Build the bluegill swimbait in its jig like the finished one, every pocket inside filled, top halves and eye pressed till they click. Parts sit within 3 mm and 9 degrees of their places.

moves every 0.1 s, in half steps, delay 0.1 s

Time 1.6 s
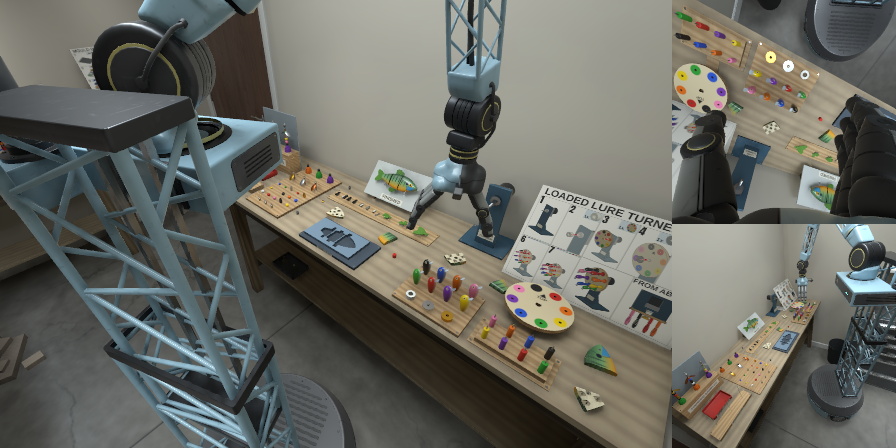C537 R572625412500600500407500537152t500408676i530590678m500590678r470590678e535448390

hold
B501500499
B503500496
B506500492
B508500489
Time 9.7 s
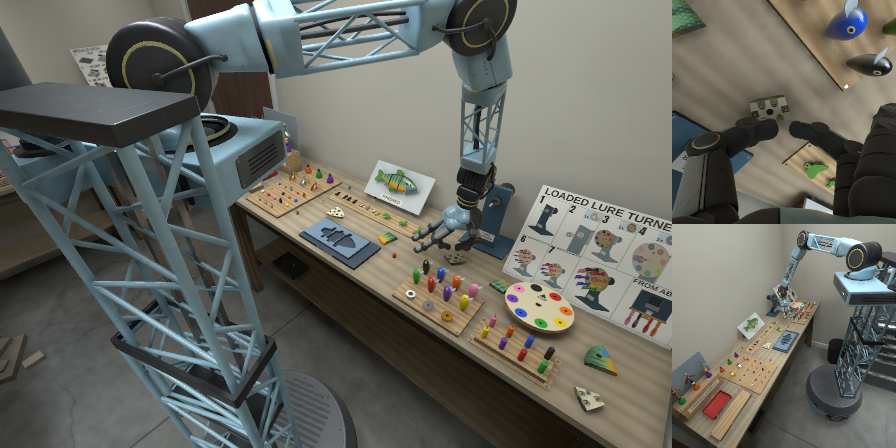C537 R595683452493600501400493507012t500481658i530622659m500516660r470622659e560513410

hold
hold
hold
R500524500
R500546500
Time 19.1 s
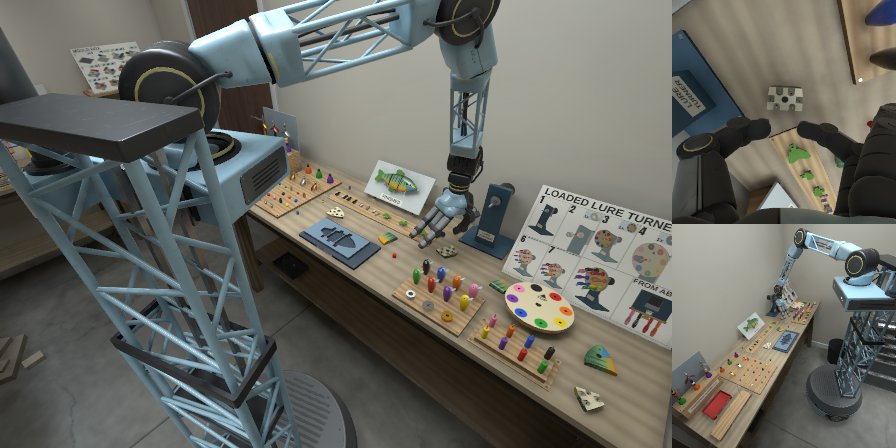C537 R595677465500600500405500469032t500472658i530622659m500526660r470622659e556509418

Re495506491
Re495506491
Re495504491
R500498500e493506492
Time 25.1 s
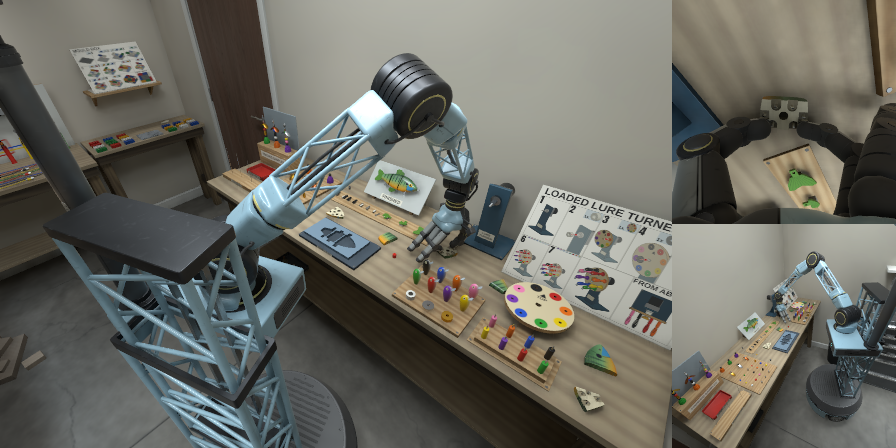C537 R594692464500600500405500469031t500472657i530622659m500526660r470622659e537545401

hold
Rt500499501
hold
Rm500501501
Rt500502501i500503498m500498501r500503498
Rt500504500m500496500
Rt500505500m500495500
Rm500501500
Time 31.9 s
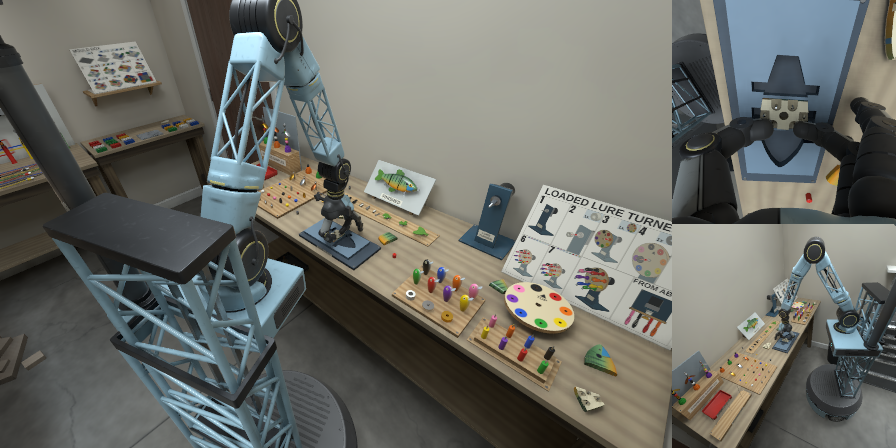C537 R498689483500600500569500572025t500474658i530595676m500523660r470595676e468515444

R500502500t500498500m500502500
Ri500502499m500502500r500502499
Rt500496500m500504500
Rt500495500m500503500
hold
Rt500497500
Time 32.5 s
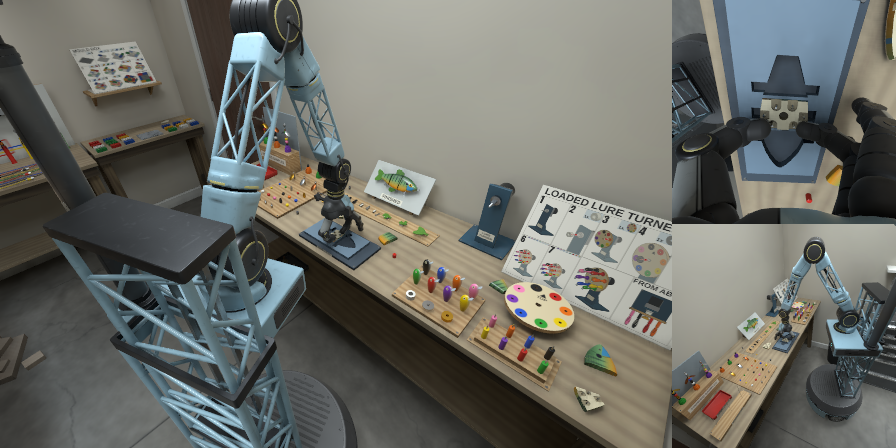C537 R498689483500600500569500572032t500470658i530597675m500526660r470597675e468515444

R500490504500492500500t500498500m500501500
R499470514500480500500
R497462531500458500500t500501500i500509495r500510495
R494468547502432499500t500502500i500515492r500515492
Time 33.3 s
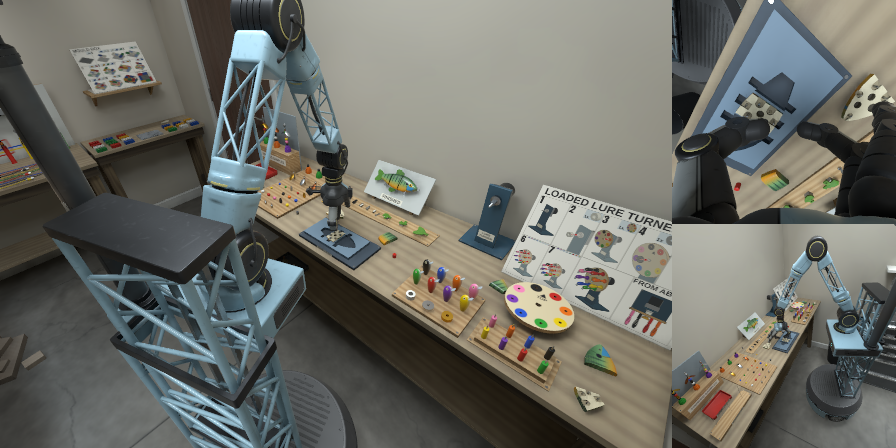C537 R497681497500600502499498600033t500470657i530619662m500526660r470620661e472514440

R497496548503406501500t500501500r500504497
R495498544501408502500i500503498
R495500541501408502500r500501499
R496500543504406503500
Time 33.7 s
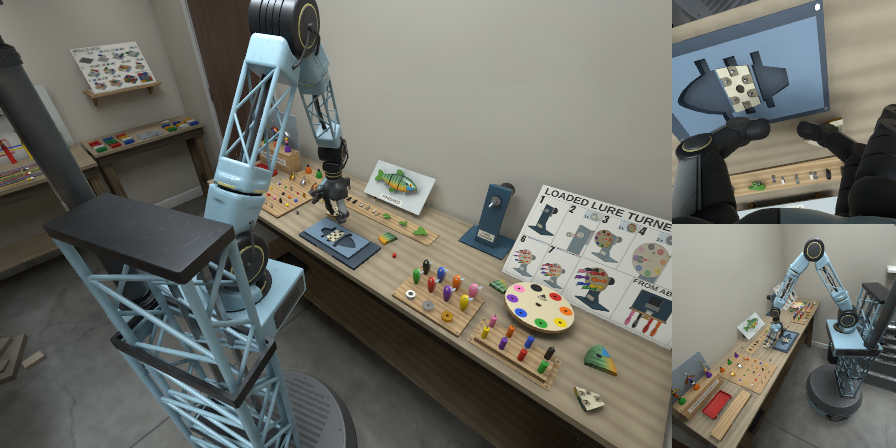C537 R496681506499600502438498578032t500471658i530623658m500526660r470624658e480517440

R496500543504406503500i500502498
R496502543502406504500r500503497
R496504546501406502500e543530513
R495504549501406502500
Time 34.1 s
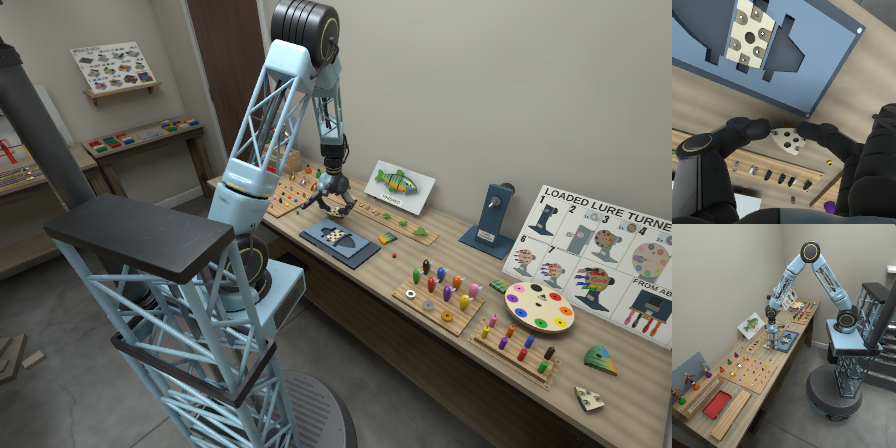C537 R495681515496600501403496522032t500471658i530623659m500526660r470622659e490522441

R495504549501408502500
R494504551501408502500
R495506553501410502500
R493508558499414503500
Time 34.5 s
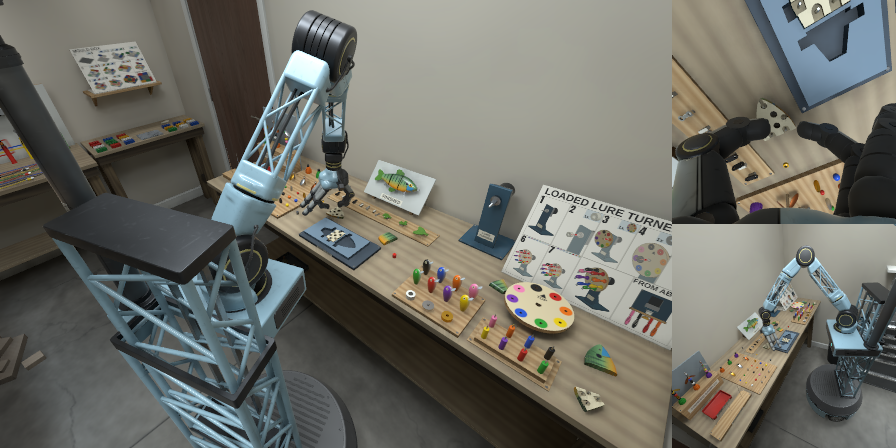C537 R494682525495600498409495458032t500471658i530623659m500526660r470622659e500530445

R494508547499436503500
R498504526501468502500
R498500505502492499500
R499498498
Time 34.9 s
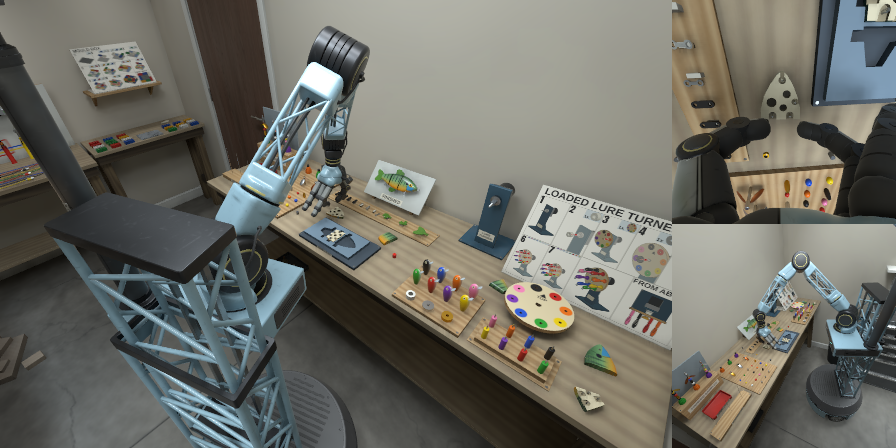C537 R493683531495600496425494434032t500471658i530623659m500526660r470622659e504536448

hold
R500502500500500500500
R500512500500498500500
R499526503500496500500
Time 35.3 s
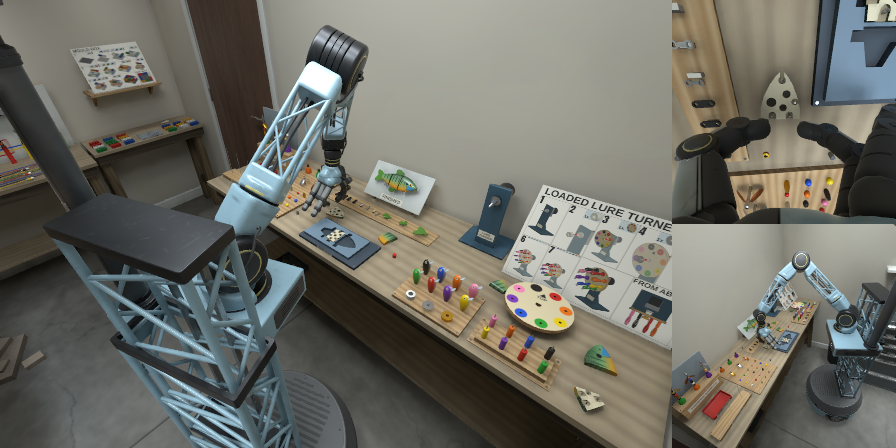C537 R493683531496600496426494433032t500471658i530623659m500526660r470622659e504536449

R497534504500496500500
R498534501500496500500
R498526501
R500520500
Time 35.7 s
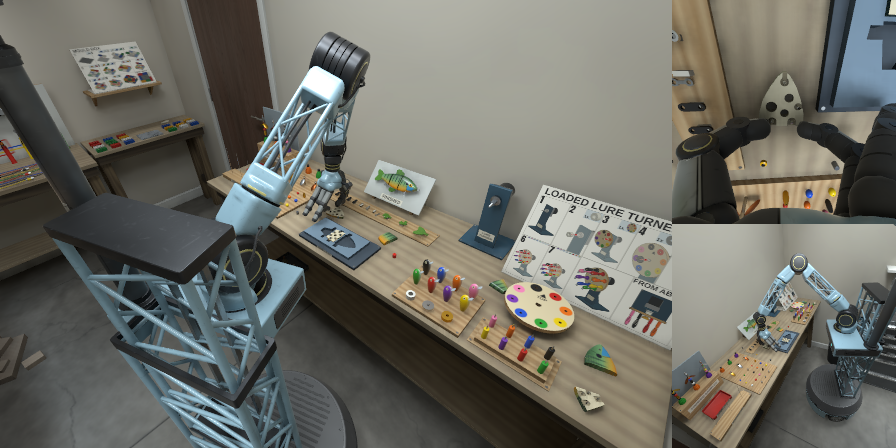C537 R493690531496600496427494432032t500471658i530623659m500526660r470622659e505540452

R500512500
R500504500
hold
Rt500500501
hold
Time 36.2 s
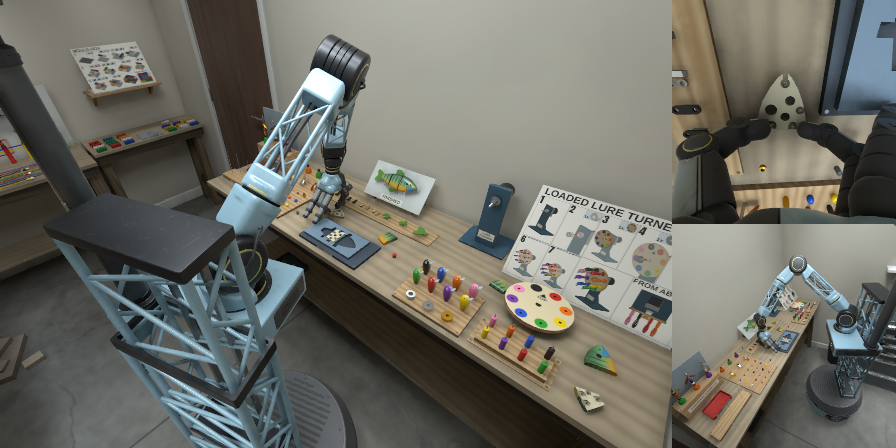C537 R493691532496600496427494432032t500471657i530623659m500526660r470622659e505541453

Rt500503500i500502498m500497500r500502498
Rt500505500m500495500
hold
Rm500495500r500503497
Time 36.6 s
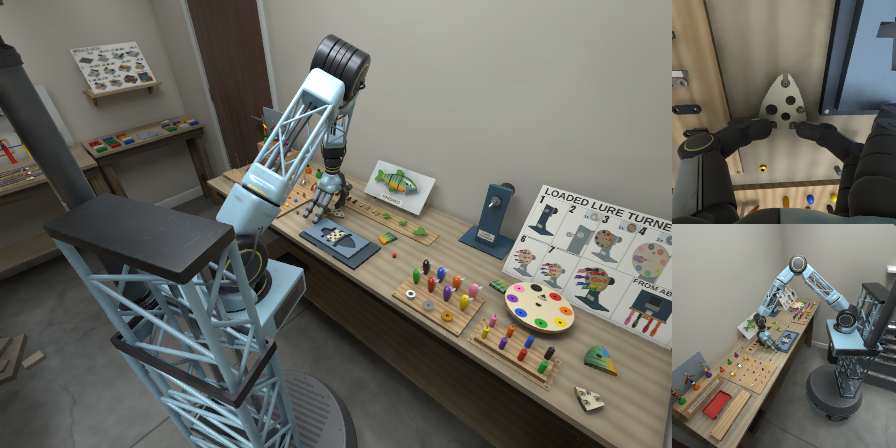C537 R493691532496600496427494432025t500474658i530622659m500523660r470621660e505541453

Rt500498500m500500501
Rt500503498i500501499m500491496r500502498
Rt500509495i500497502m500483491r500499501
Rt500508496i500495504m500485492r500496503
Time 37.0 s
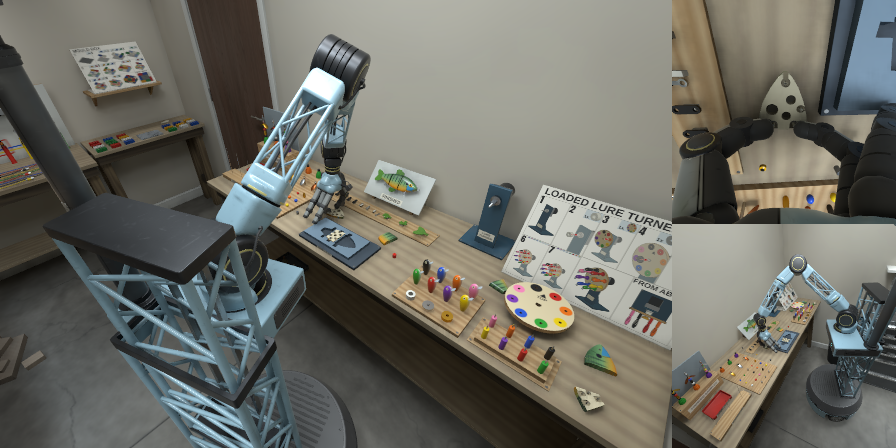C537 R493691532496600496427494432024t500475657i530621660m500522660r470620661e505541453

R500490500t500510496i500495504m500483492r500495504
R502468499t500511495i500495504m500482491r500495503
R505454477i500496503r500494504
R510452440502498499500t500513494i500499501m500481491r500494504
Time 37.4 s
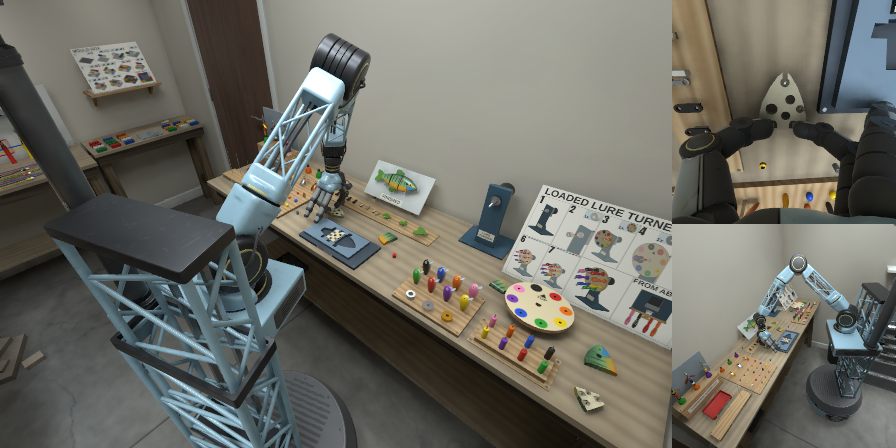C537 R493687531496600496427494432023t500474658i530613667m500521660r470614666e505537449

R516462404504498498500t500513493m500481490r500492505
R519468382504498498500i500500499m500480490r500492505
R521478372503496496500t500514493i500499501m500479489r500494504
R521484369503496496500t500514492i500498502m500478488r500494503
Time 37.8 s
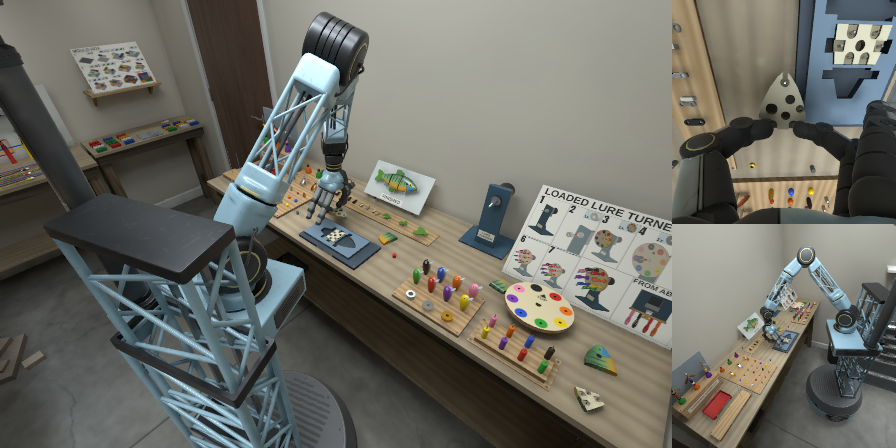C537 R496680512498600498428497431023t500475658i530611668m500521660r470605671e502524432

R519492373501496497500t500515492i500494504
R518496380501498497500i500498501m500477487
R517506402t500516491r500496502
R512518427500498500500
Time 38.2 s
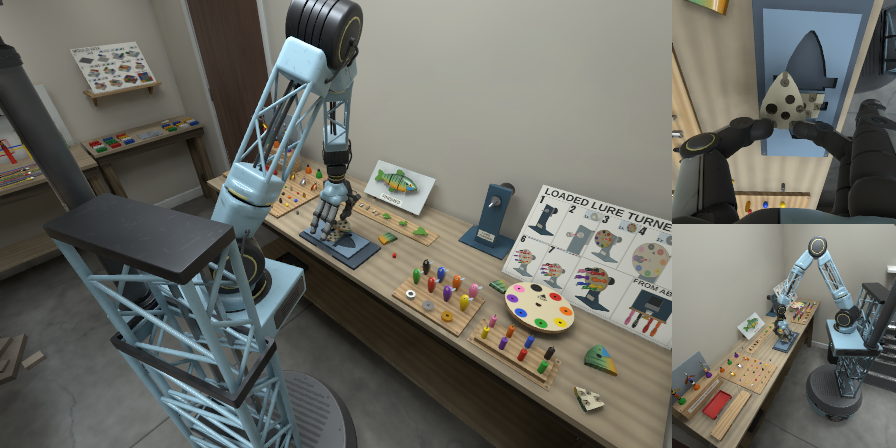C537 R500679487500600500430500429023t500475659i530604673m500521660r470600674e497515418

R506520458i500504497m500476487r500496502
R504512482
R500502496
hold
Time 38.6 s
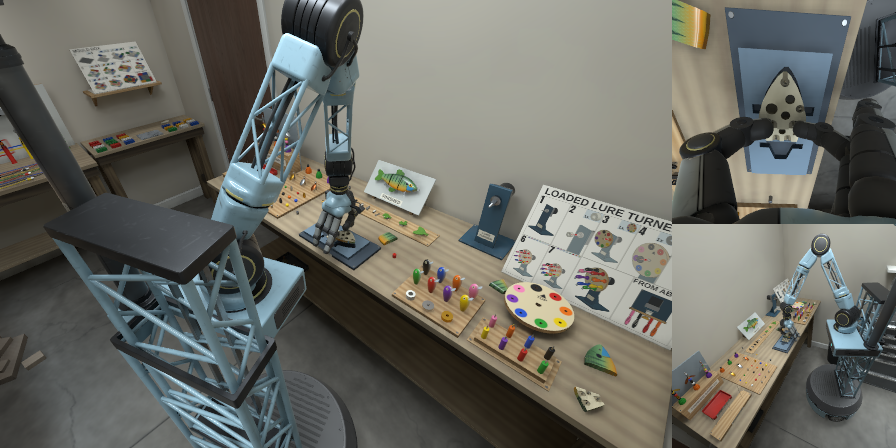C537 R501682479500600500431500428023t500475659i530602674m500521661r470596676e498515416

hold
R502506499496502497500
R502512499494504494500
R501516502491504491500
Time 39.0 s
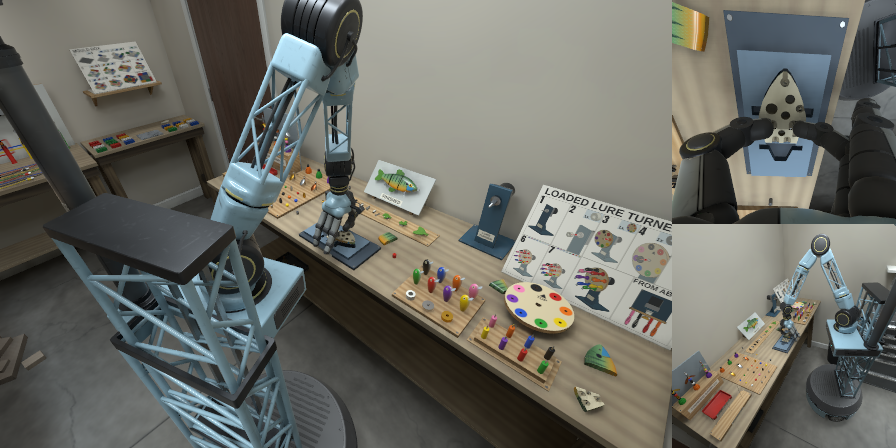C537 R502683479502600498429500429023t500475659i530602674m500521661r470596676e497516419

R500516500491504491500
R502514499
R500510500
R500506500
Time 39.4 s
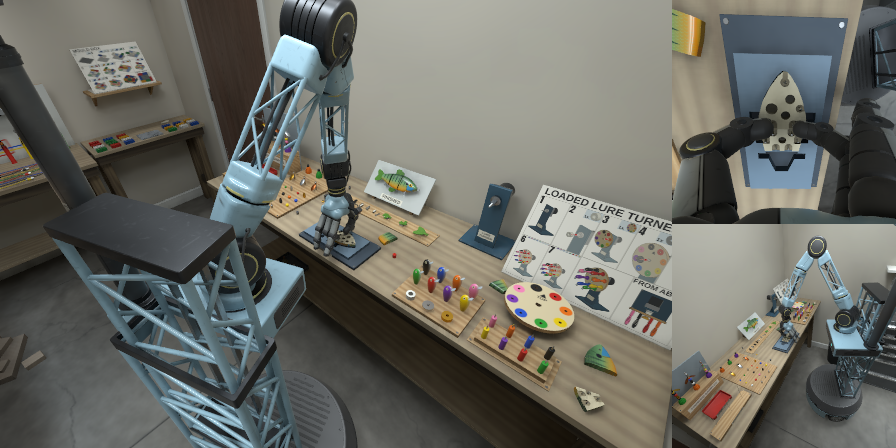C537 R502686479505600494428499430023t500475659i530602674m500521661r470596676e496517424

R497502504
R497504504503500501500
R500506500505500504500
R501510497506500506500
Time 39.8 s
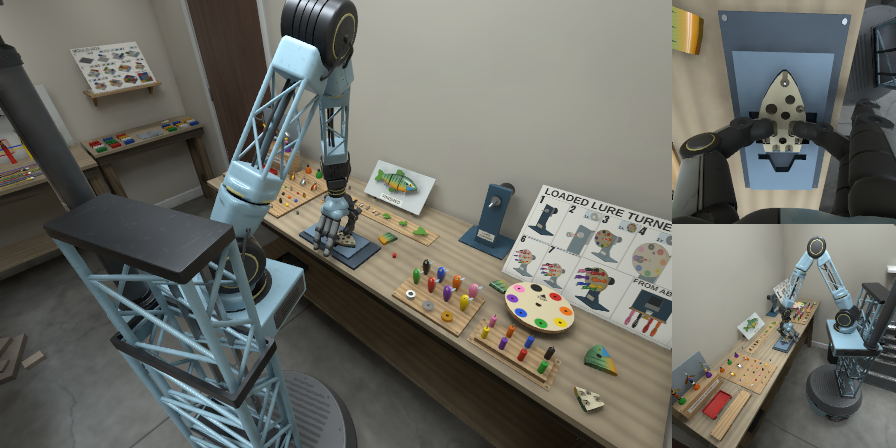C537 R502687479504600496428500430023t500475659i530602674m500521661r470596676e497518424

R504510498506500506500
R502508499
hold
hold
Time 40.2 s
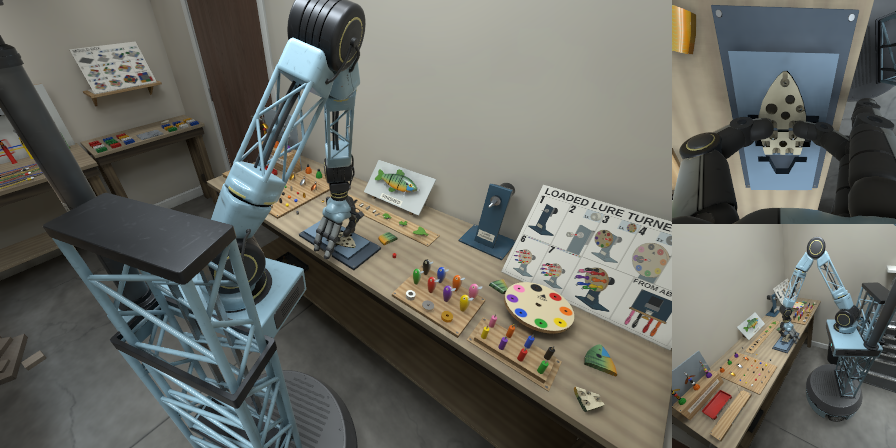C537 R502688479501600498428500430023t500475659i530602674m500521661r470596676e500519423

Rt500512493i500505497m500482491r500499500
Rt500504498i500502499m500493497
Rt500499500i500501500m500500501r500501500
Ri500499501m500501500r500501500
Rt500499500
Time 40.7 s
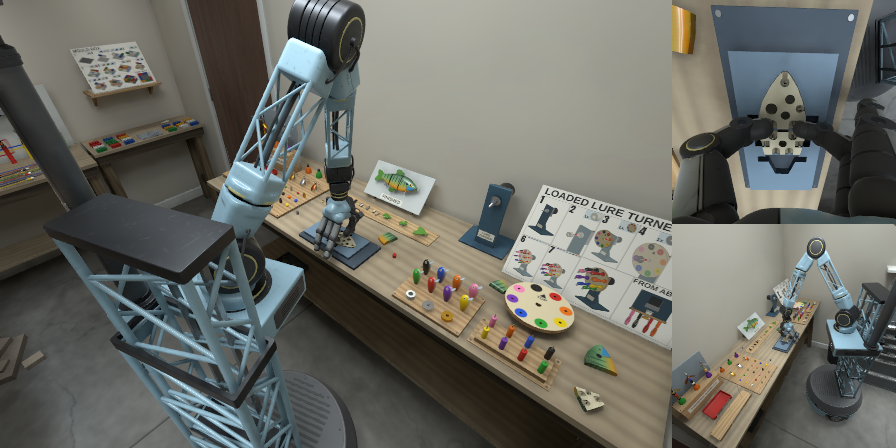C537 R502688479501600498428500430024t500474659i530603674m500521661r470596676e500519423

Rt500498500m500502500
Rt500497500i500504497m500504500r500505497
Rt500497500i500513492m500505500r500514492
Ri500518487m500504499r500517490
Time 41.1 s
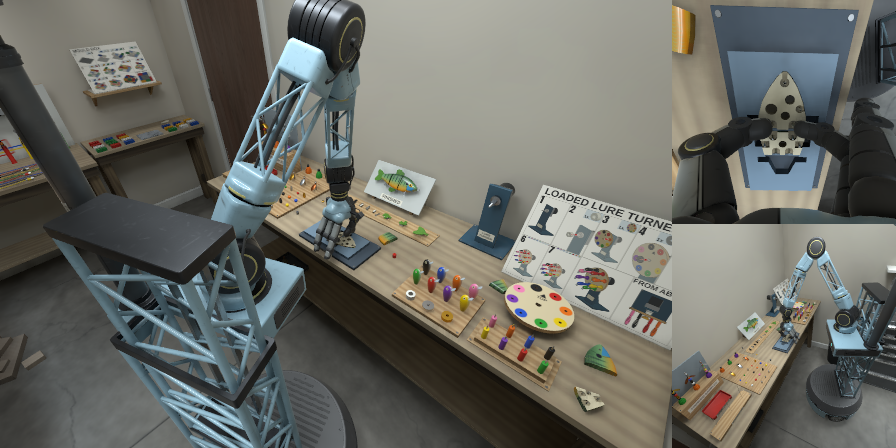C537 R502688479501600498428500430028t500472658i530601675m500524661r470599674e500519423

Ri500515489m500502499r500516490
R501498497500502500500i500509493r500514490
R513482486500506500500i500514488r500511492
R528464473500514500500i500514489r500507494
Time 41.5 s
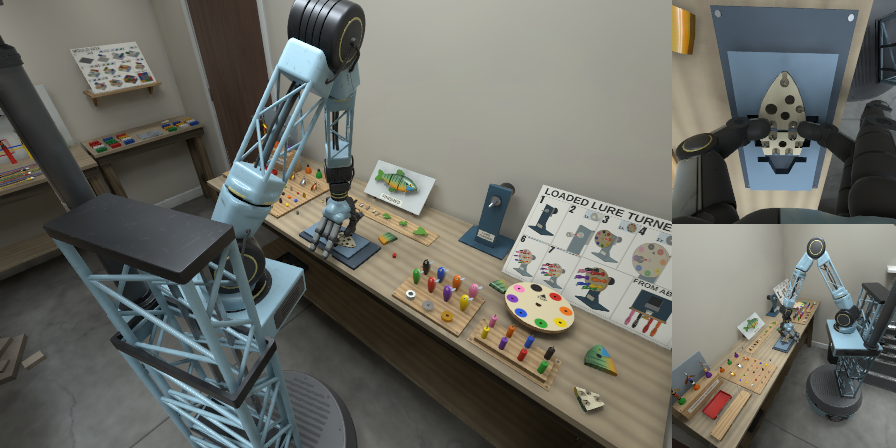C537 R502688479501600498428500431033t500471658i530612668m500527660r470619662e499518421

R553458448500528500500r500503497
R574462427500540500500r500502498
R587468413500552500500t500501499i500502498
R593470408500558500500r500505496
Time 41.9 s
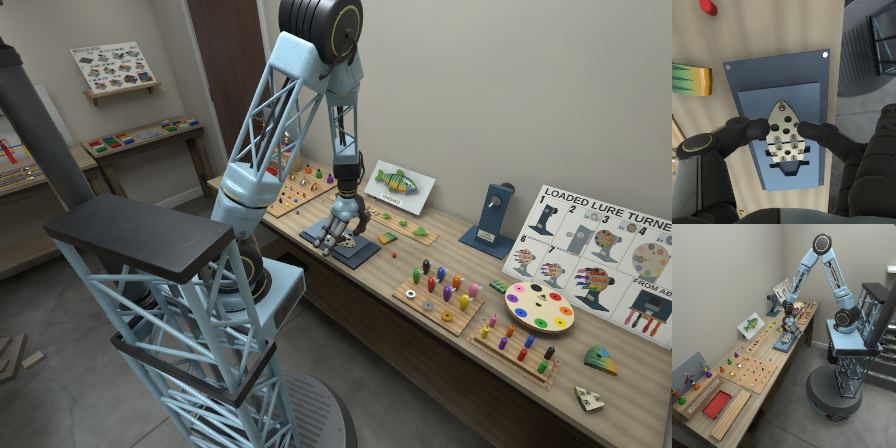C537 R514680467501600498415500448033t500470658i530624657m500527660r470621660e497512407

R593472408500562500500
R593474408500566500500r500502498
R591474409500570500500
R589476409500572500500
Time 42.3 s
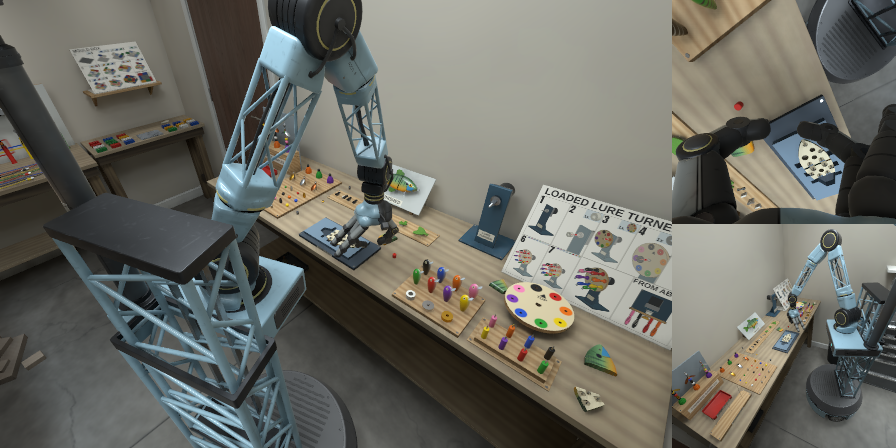C537 R532675448500600498400499490032t500471658i530624657m500527660r470624657e495509395

R590478411499574498500
R589480412499574498500
R589480412499576498500
R587480413498576501500
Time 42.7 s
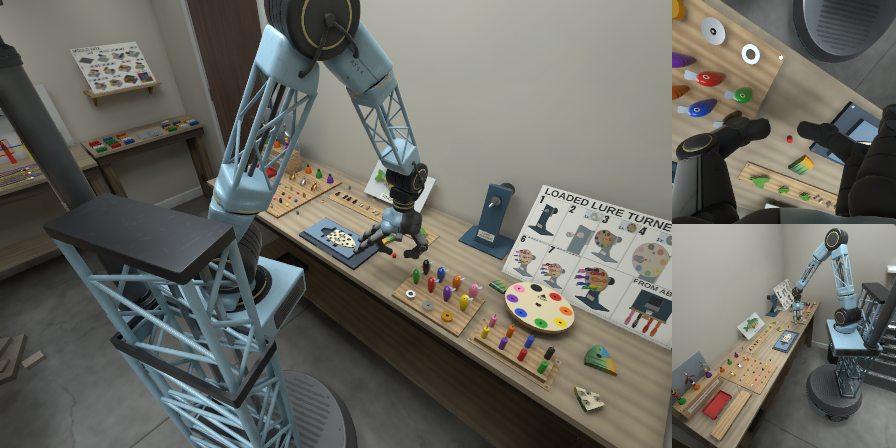C537 R550670430499600499409499541032t500471658i530624657m500527660r470624657e495509388

R587480413500578500500
R587480413499578498500
R587482413499578498500
R587482413497578499500
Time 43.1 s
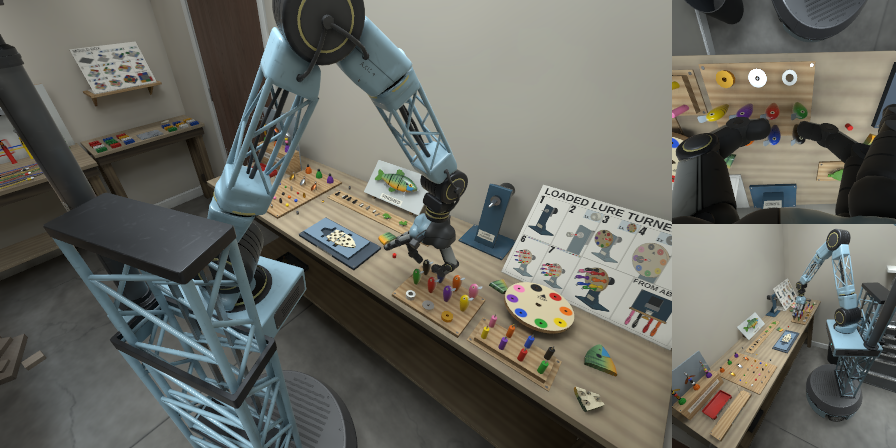C537 R568666412499600500444499583032t500471658i530624657m500527660r470624657e498510384

R589484412497578499500
R589482412499578498500
R587482413499578498500
R589484412499578498500
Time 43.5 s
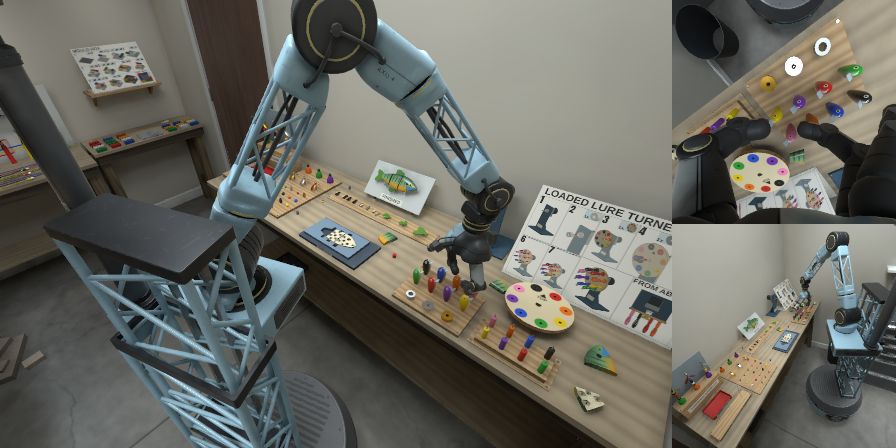C537 R586662395499600501497499600032t500471657i530624657m500527660r470624657e505514381

R589486412497576499500
R589484409497574499500
R589484409497572499500
R591484409499570498500
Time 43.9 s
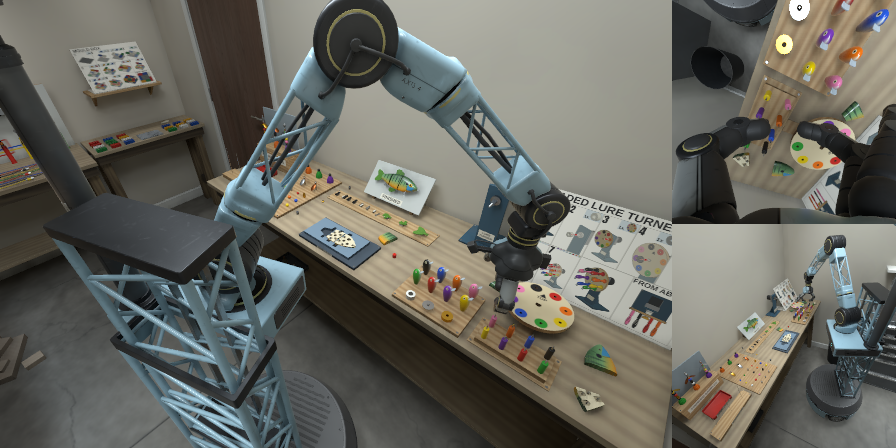C537 R604659377499600501549500587032t500471657i530624657m500527660r470624657e514520380

R591486409499566498500
R593484408499564498500
R593486408499560498500
R592486410499554498500
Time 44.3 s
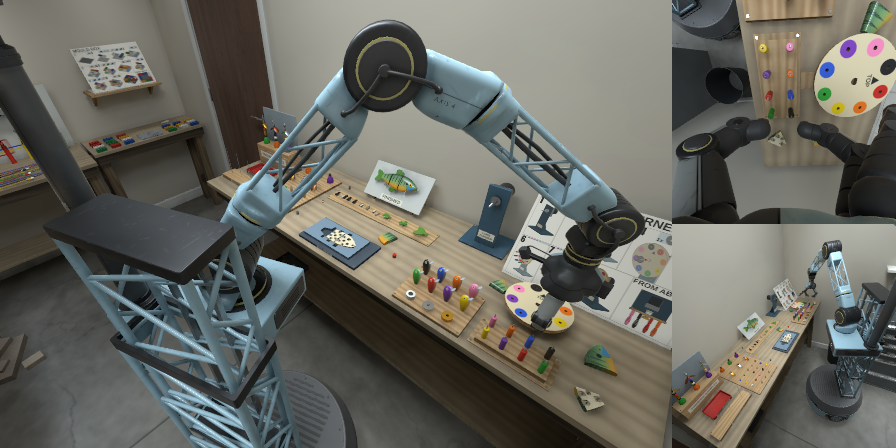C537 R623656358499600501583500556032t500471657i530624657m500527660r470624657e526531376

R581488419497544499500
R565490432497534499500
R536494462499520498500
R513498486
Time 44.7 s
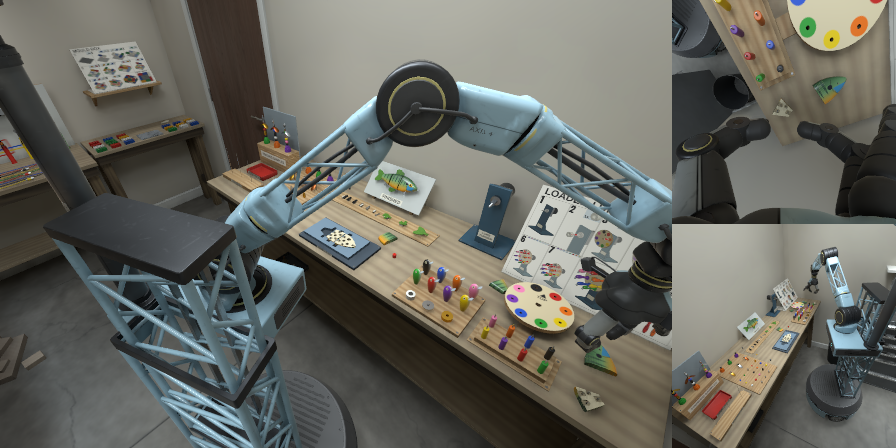C537 R638653342499600500596501529032t500471657i530624657m500527660r470624657e536542372

hold
hold
R500500500
R499504498500512500500t500503500m500497500
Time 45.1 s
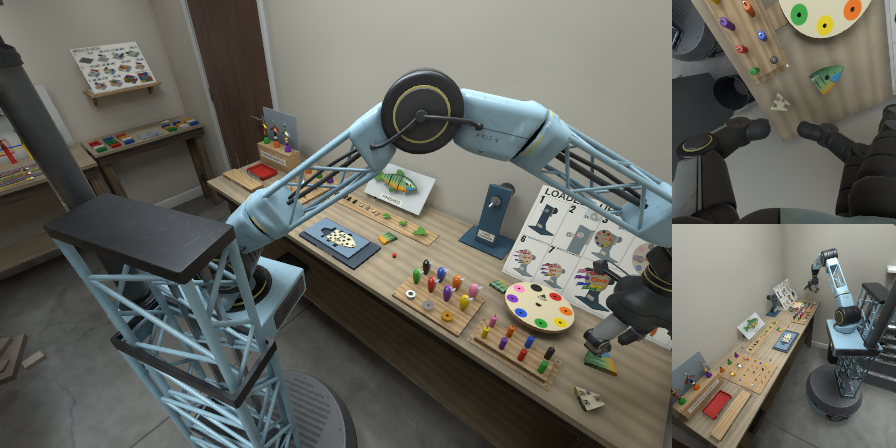C537 R639653342500600500596500528032t500471657i530624657m500527660r470624657e536541372

R497510495500536500500t500502500m500497499
R497524490500562500500t500508497i500495504m500487494r500495504
R495540487500584500500t500502500i500500499m500498500r500500499
R495550487500596500500t500503499i500499500m500495499r500499500
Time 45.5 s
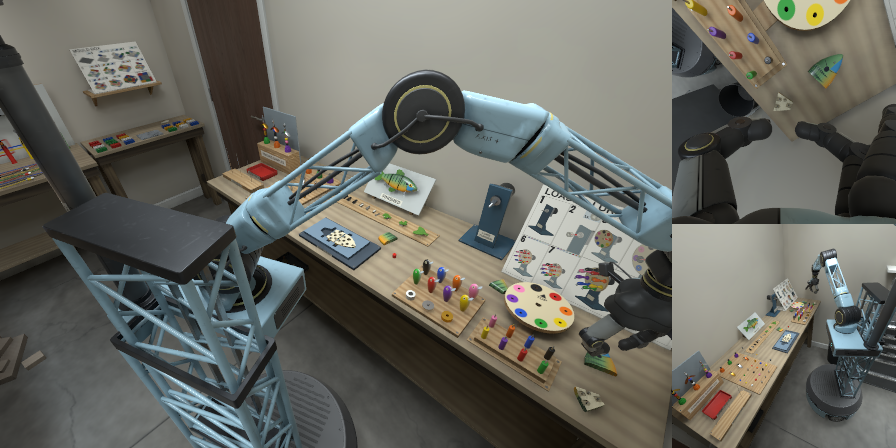C537 R638656340500600500600500498020t500476656i530622659m500519657r470622659e538544374

R495552487497600499500t500509497i500496504m500487495r500496504
R496550489497602499500t500498501i500502499m500502502r500502499
R494548489500602500500t500497502m500507504
R495550487500602500500
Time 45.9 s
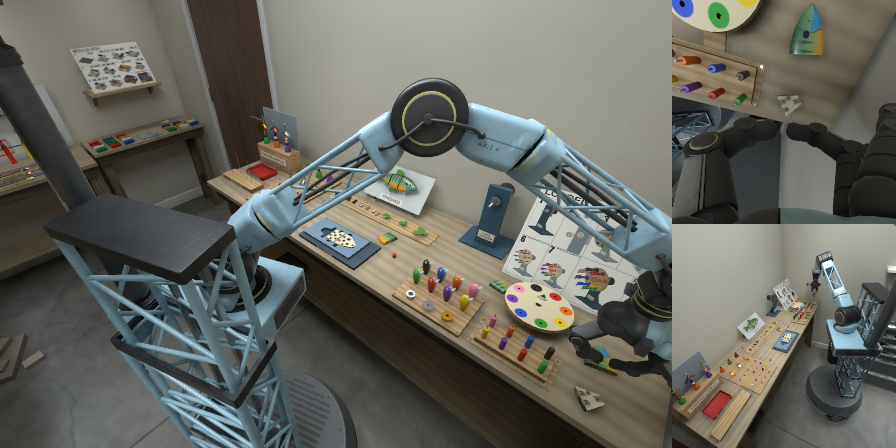C537 R637667338500600500574500433014t500479656i530622659m500515657r470623659e542550380

R495552487500600500500t500498501r500503497
R496556489499598498500
R495560487499594498500
R496548489500570500500
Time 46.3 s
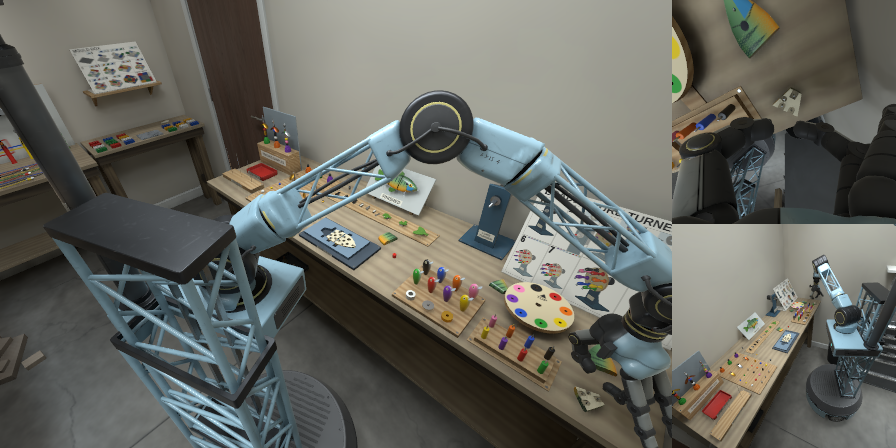C537 R636678335500600500514500401024t500475658i530624657m500522660r470622659e547557385

R497528495500536500500
hold
R498498501
hold
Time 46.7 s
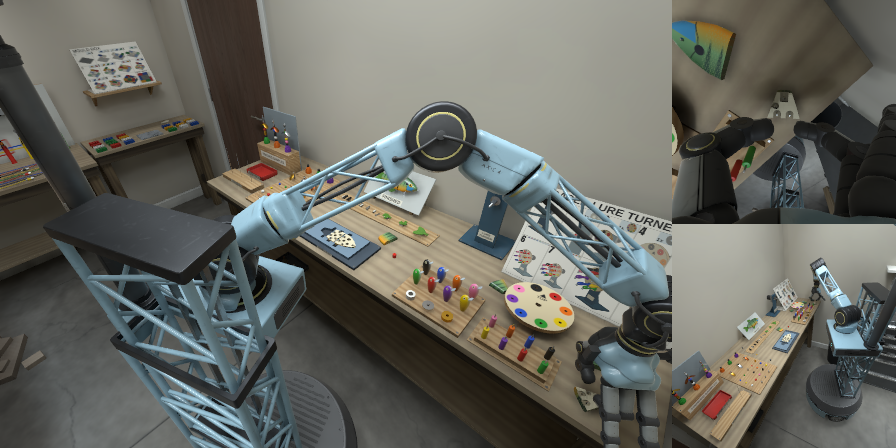C537 R636683334501600500489500401024t500475658i530624657m500522660r470622659e548560386

R500504500
R500524500
R500544500
R500546500498502501500
